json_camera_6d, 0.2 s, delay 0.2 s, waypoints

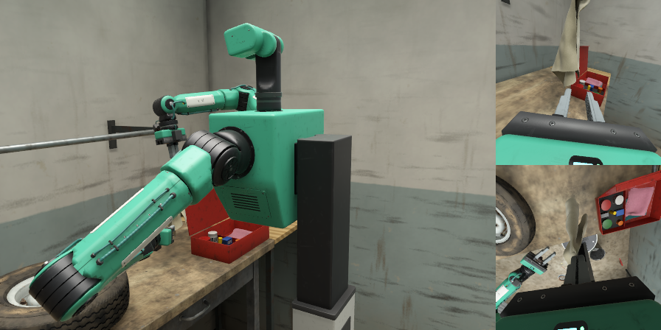R -265 -10 1425, 18 98 5, 61 -15 78, 2. L -273 213 1297, 18 -7 98, 98 3 -18, 29. Base. Camera 656, -2 -98 -17
{"right": {"position": [-0.265, -0.010, 1.425], "rotation": [-0.775, 0.110, 0.622, 0.605, -0.154, 0.781], "gripper": 0.002}, "left": {"position": [-0.273, 0.213, 1.297], "rotation": [0.022, -0.997, -0.071, 0.983, 0.034, -0.178], "gripper": 0.029}, "base": [0.000, 0.000, 0.000]}

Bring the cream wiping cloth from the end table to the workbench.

{"right": {"position": [-0.265, -0.011, 1.427], "rotation": [-0.569, 0.074, 0.819, 0.810, -0.123, 0.574], "gripper": 0.000}, "left": {"position": [-0.248, 0.203, 1.309], "rotation": [-0.010, -0.995, -0.099, 0.996, -0.018, 0.086], "gripper": 0.032}, "base": [0.000, 0.001, 0.000]}
